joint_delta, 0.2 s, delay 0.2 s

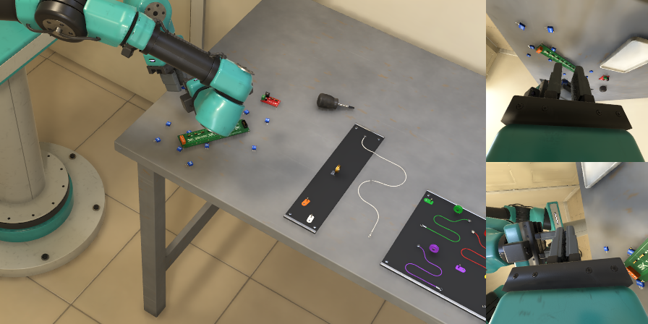R joints -14 69 55 33 101 -49, 634 41 105, -73 55 -41, 45 -7 -89, 4. L joints -16 40 127 -112 23 -58, 593 33 97, 44 -7 -89, 1 100 -7, 19. Camera 1380 -1098 1416, -30 58 -75, 84 53 7

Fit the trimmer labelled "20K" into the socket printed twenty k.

R507485494478462493497 L496507502555585554500
